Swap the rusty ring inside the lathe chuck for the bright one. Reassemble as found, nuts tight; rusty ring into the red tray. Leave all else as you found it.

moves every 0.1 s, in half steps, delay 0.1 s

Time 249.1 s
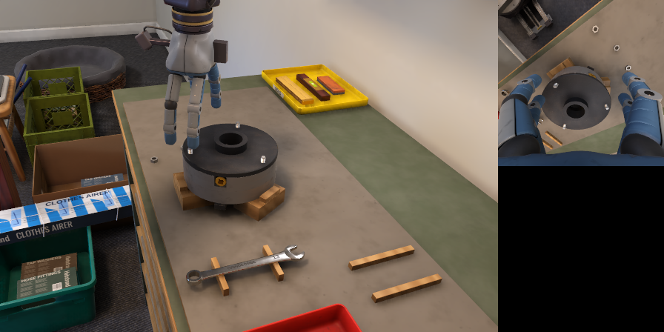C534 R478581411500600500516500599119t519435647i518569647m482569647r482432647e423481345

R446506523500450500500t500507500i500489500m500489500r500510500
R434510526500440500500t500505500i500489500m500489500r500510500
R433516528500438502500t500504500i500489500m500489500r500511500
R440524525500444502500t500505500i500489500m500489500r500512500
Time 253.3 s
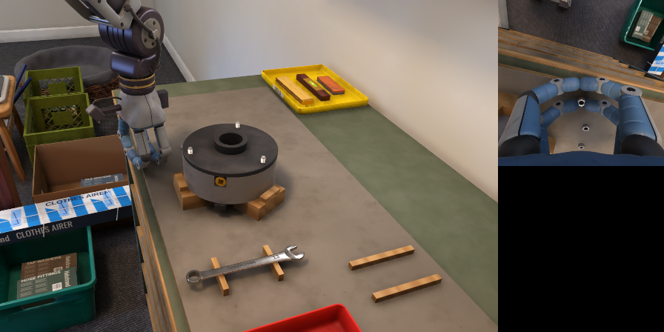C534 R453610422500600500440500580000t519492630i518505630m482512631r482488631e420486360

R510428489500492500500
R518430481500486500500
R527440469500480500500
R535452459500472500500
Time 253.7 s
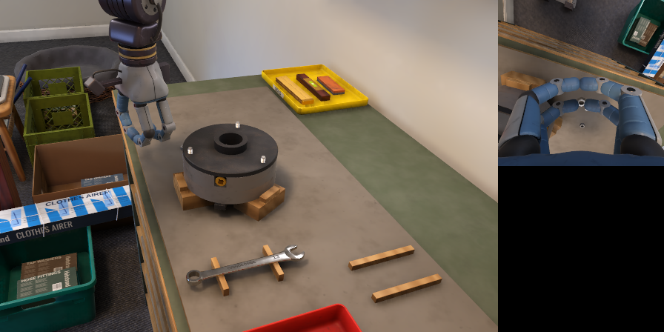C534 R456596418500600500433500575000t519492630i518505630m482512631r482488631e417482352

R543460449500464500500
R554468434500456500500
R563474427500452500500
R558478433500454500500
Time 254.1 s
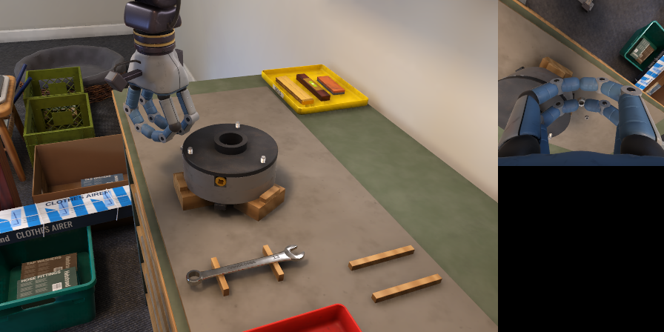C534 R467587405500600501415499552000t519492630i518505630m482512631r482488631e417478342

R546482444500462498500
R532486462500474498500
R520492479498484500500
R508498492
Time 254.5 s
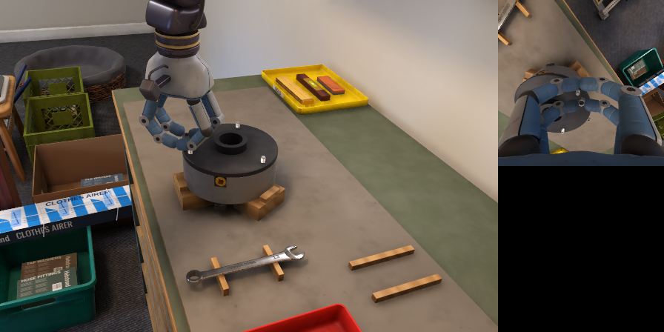C534 R476584395500600501404499530000t519492630i518505630m482512631r482488631e417476336

R501500498
hold
hold
hold
R502512501
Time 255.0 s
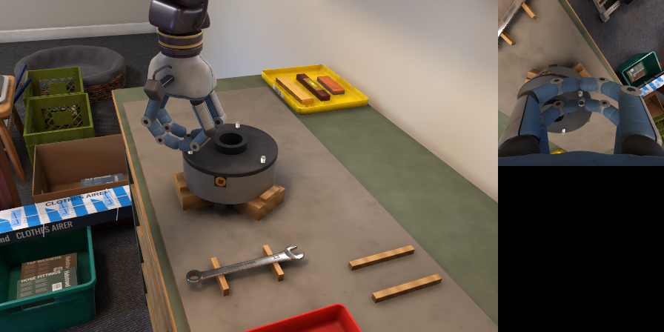C534 R476584394499600500404500528000t519492630i518505630m482512631r482488631e418477335

R504524501
R502526500
R500518500
hold
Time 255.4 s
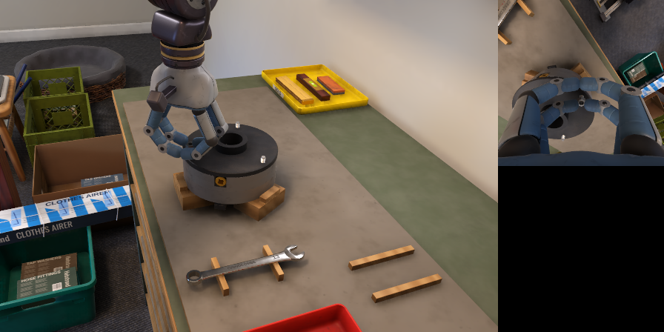C534 R477588394499600500404500528000t519492630i518505630m482512631r482488631e419477337

hold
R500500500
hold
R500500500500508498500
R492500502500544498500
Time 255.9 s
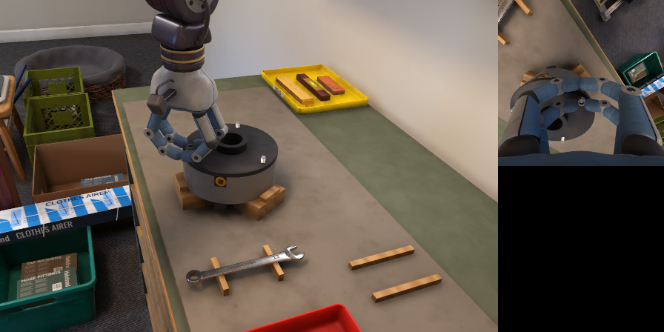C534 R477589394500600500404500529000t519492630i518505630m482512631r482489631e420477337

R487500505500582500500
R486500510500600500500
R488500511500602500500
R491500514500602500500
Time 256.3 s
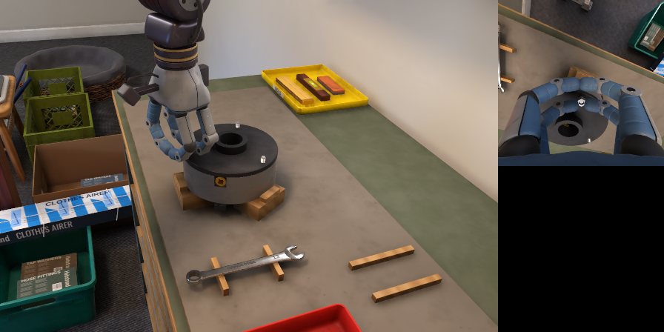C534 R474589396500600500438500578000t519492630i518505630m482512631r482488631e419477337

R495500515500604500500
R497500515500604500500
R501502514500604500500
R503502514500604500500
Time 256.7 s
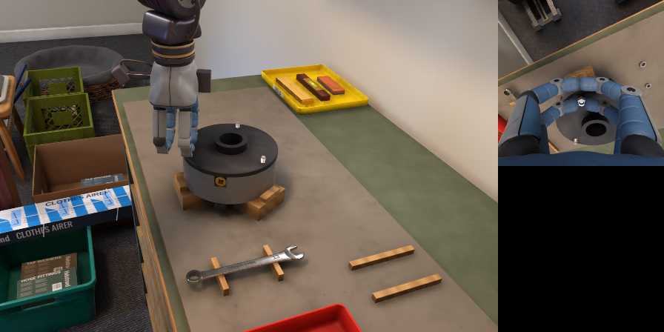C534 R473589399500600500511500599000t519492630i518505630m482512631r482489631e419478339

R505500513500596500500
R504500507500560500500t500499500i500501500m500497499r500502499
R500500500500514500500t500495500i500506500m500500499r500498499
R496500493500456500500t500493501i500509501m500502500r500496500
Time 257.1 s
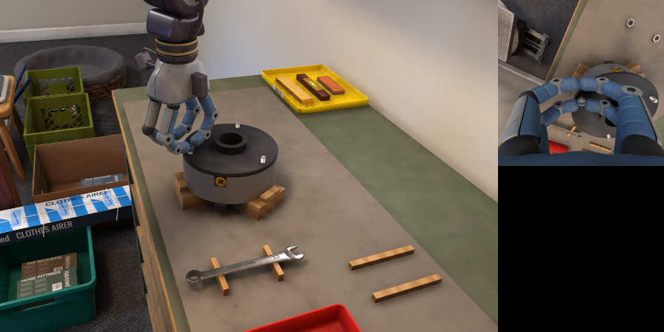C534 R474589401501600500561500579000t519491630i518506630m482513631r482489630e420478341

R495500487500412502500i500509501m500503500
R496500484500394502500
R498500484502390500500t500499500
R502500483502390500500
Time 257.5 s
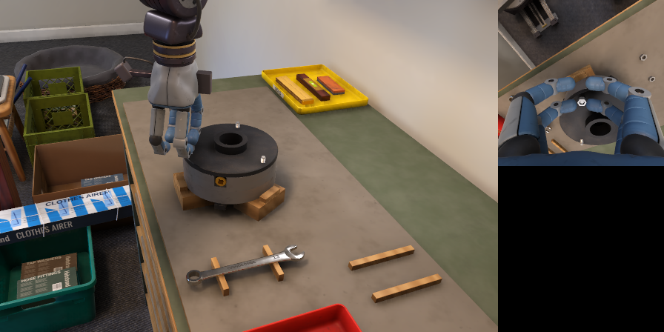C534 R473589399500600500502500600014t519485631i518515631m482515631r482485630e419478339

R506500484500390500500
R509500487500388500500
R512500489500388500500t500503500i500498500m500498500r500501501
R514500490500390500500t500506500i500494500m500494500r500505501
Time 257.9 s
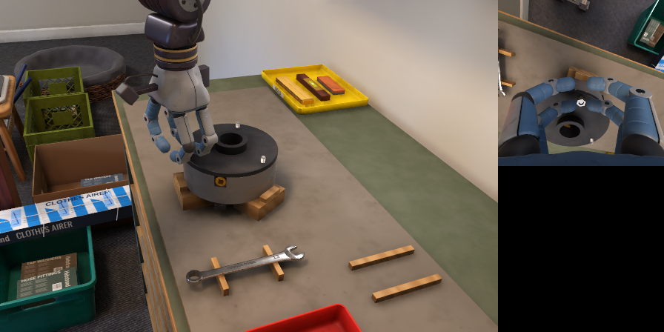C534 R475589395500600500427500568015t519485631i518515631m482516631r482485630e419477337

R515500492500396498500r500505500
R509500496500434498500t500504500i500494500m500494500r500506500
R502500500500476500500t500503500i500494499m500499499r500501499
Rt500503500i500494500
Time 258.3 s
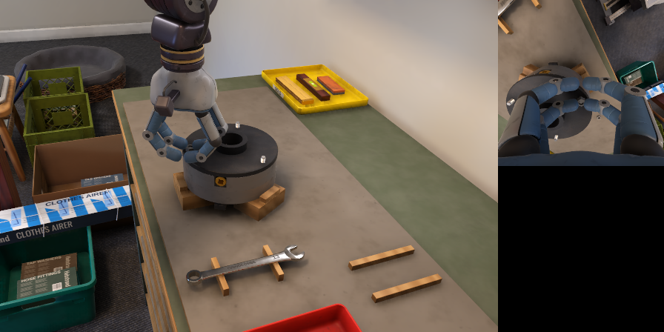C534 R477589394501600500401501514002t519491631i518509631m482511632r482488632e420477337

Rt500504500
R500502500500500500500t500499499i500499499m500498499r500502499
R498500500500508500500t500501498i500497497m500496498r500505498
R492500502500548500500
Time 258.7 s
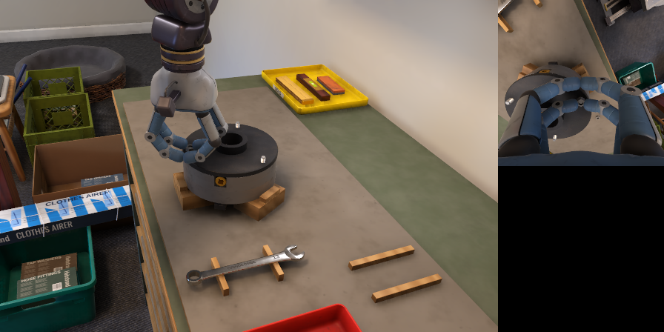C534 R477589394500600500401500514000t519492631i518506631m482511631r482488631e420477337

R487500505500590500500t500502498i500496497m500494497r500507497
R486500510500608500500t500501499i500498499m500496498r500505498
R488500511500610500500
R491500514500610500500
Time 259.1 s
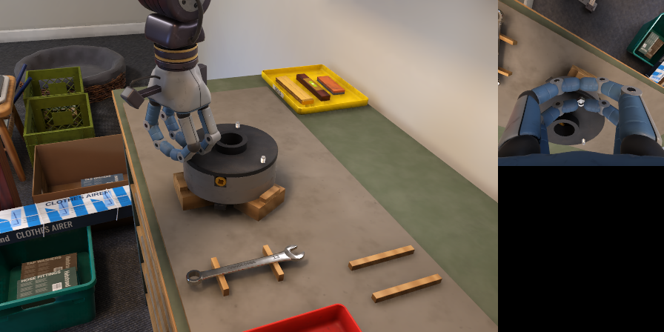C534 R474589396500600500430500572000t519492630i518505630m482511631r482488631e419477337

R494502516500612500500
R498502517500612500500m500495498
R500500516500610502500
R504502516500610502500
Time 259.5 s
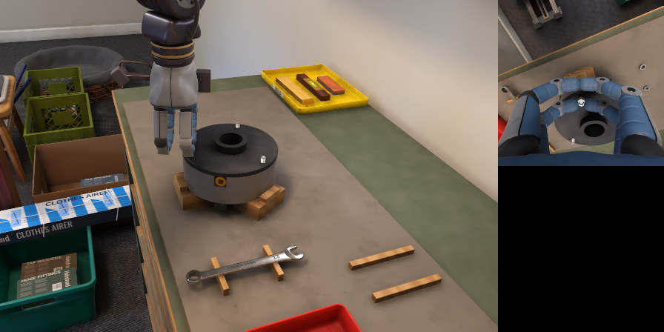C534 R473589399501600500507500600000t519492630i518505630m482512631r482488631e419478339

R507502513500604500500
R506502507500564500500t500499500i500501499m500497498r500502498
R502502500500514500500t500495501i500506501m500501499r500499499
R496502493500458500500t500493501i500509501m500503500r500497500
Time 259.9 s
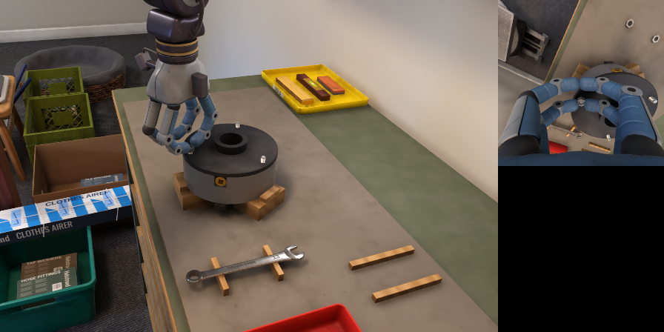C534 R474589402500600500561500579000t519491630i518506630m482512631r482488631e420478341

R493500487500414500500i500508501m500504500r500496500
R496498482500394500500
R500500484500390500500
R502500483500388500500
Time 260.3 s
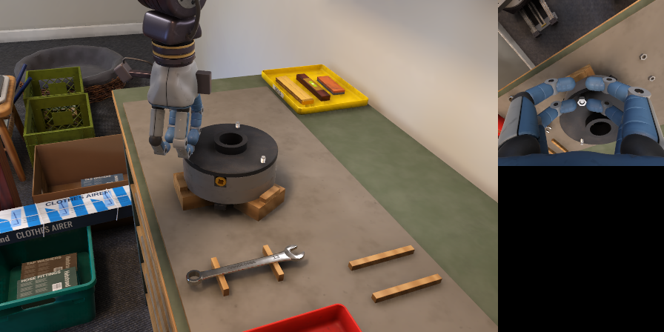C534 R473589398501600500502500600013t519485631i518514631m482515631r482485631e419478339

R505500485500388500500i500501500
R509500487500390500500m500499500
R512500489500390500500t500503500i500498500m500498500r500502500
R514500490500388500500t500506500i500495500m500495500r500505500
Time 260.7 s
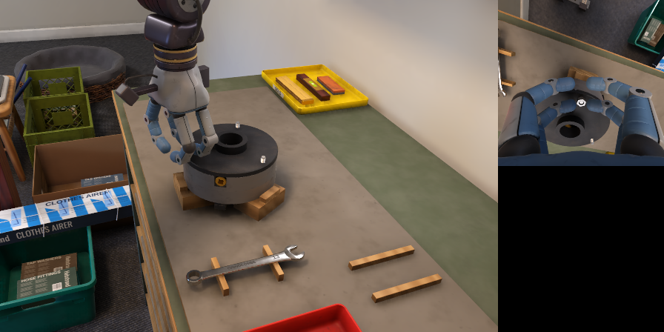C534 R475589395500600500427500568014t519485631i518515631m482516631r482484631e419477337

R515500492500396500500t500505500m500495500
R510500498500436500500t500504500i500495500m500495500r500505500
R502500500500476500500t500503500i500495500m500499500r500502500
R500500500t500503500i500495500r500500499
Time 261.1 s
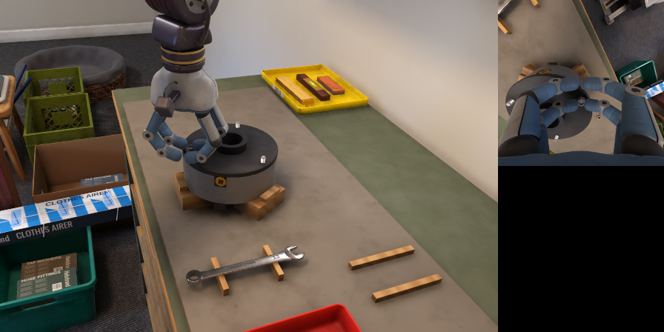C534 R477589394500600500401500515003t519491631i518510631m482512631r482488631e420477337

Rt500504500i500495500m500500499r500500499
Rt500499499i500499499m500498499r500502499
Rt500501498i500496497m500494497r500506498
Rt500500498i500498497m500496498r500505498
Rt500504498i500494496m500492496r500509496
R498500500500508500500t500503498i500495497r500508496
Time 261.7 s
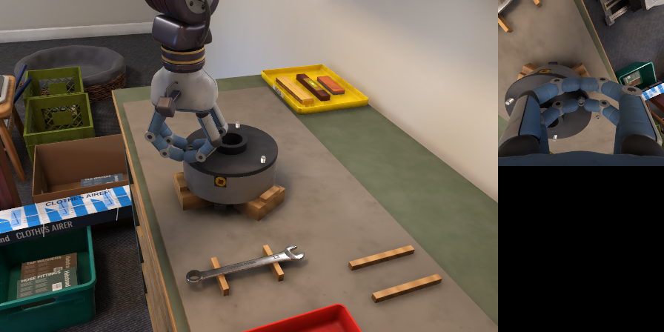C534 R477589394500600500401500514000t519492630i518506630m482512631r482488631e420477337

R492502502500546500500t500501500i500499500m500496498r500504498
R487502505500588500500i500499500
R486502510500608500500
R486500512498612500500
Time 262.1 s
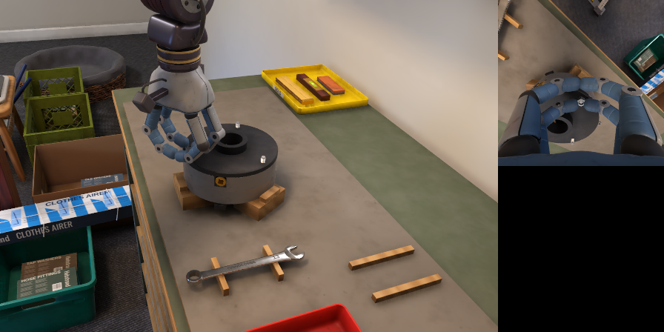C534 R475589395500600500417500555000t519493630i518506630m482512631r482488631e419477337

R491500514498610500500
R494502516500610500500
R498502517500612500500
R500502516500612500500
